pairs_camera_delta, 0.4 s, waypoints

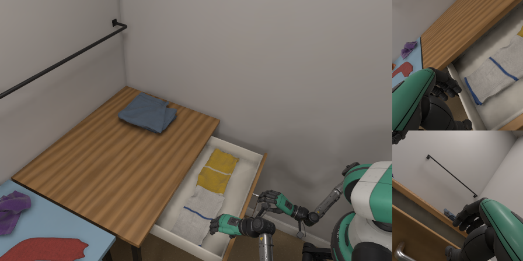R 310 346 1319, -80 11 60, -43 -79 -43, 36, tips 15 21 124, 21 72 125, 4 72 125, -12 72 122, -28 75 109. L 110 396 1101, -17 69 70, 85 47 -26, 50, tips 15 -14 125, 21 -79 125, 4 -79 126, -13 -79 122, -27 -82 109. Base. Camera 1952, 9 -73 -67

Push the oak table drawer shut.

R: position x=+3 y=+35 z=+29 rotation rx=-4.5 ry=+6.7 rz=-7.9 grip=+1 thumb thumb_x=+0 thumb_y=+0 thumb_z=+0 little little_x=+0 little_y=+0 little_z=+0 | L: position x=+0 y=+0 z=+0 grip=+1 thumb thumb_x=+0 thumb_y=+0 thumb_z=+0 index index_x=+0 index_y=+0 index_z=+0 middle middle_x=+0 middle_y=+0 middle_z=+0 ring ring_x=+0 ring_y=+0 ring_z=+0 little little_x=+0 little_y=+0 little_z=+0 | base forward=+0 left=+0 turn_left=+0.0
